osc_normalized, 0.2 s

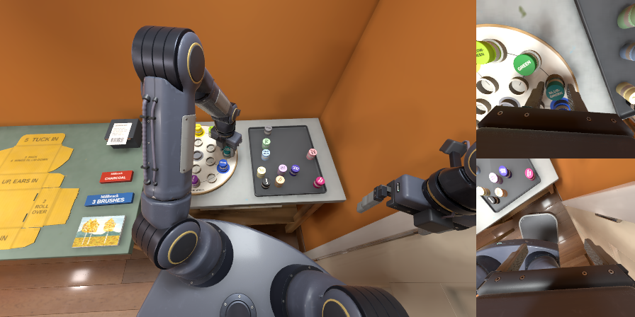R 261 -229 313, 0 0 -100, 0 -100 0, 110. L 444 240 49, 0 0 -100, -16 -99 0, 44. Base. Head 22 58. Camera 36 26 729, 49 20 -85, 38 -93 0

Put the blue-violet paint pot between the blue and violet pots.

[0.000, 0.000, 0.000, 0.000, 0.000, 0.000, -1.00, 0.006, -0.078, 0.153, 0.000, 0.000, -0.014, 0.21, 0.000, 0.000, 0.000, 0.000, 0.000]
